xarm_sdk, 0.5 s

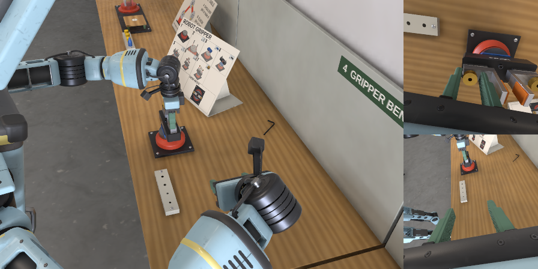R 462 -397 370, 25 78 -58, 95 -30 1, 60. L 612 114 143, 0 0 -100, 41 91 0, 32. Base. Camera 101 -816 938, 44 64 -63, 83 -56 1
right.set_servo_cartesian([461.5, -396.5, 369.6, 179.5, -54.5, 73.1])
right.set_gripper_position(462)
left.set_servo_cartesian([612.3, 113.9, 142.9, -180.0, 0.2, 155.7])
left.set_gripper_position(249)
base.move(0.0, 0.0, 0.0)

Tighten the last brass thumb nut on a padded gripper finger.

right.set_servo_cartesian([461.4, -396.7, 369.7, 179.4, -54.5, 73.1])
left.set_servo_cartesian([612.7, 112.4, 143.7, -180.1, -0.2, 185.0])
